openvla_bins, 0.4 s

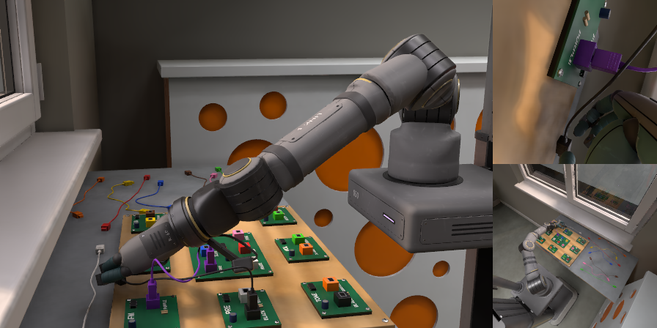R -168 148 730, -55 46 69, -71 18 -68, 12, tips 14 22 90, 14 56 91, 5 37 62. Base. Camera 1133, -1 -98 -22

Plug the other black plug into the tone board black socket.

126 131 131 127 128 126 37 128 128 128 128 128 128 128 128 128 128 128 128
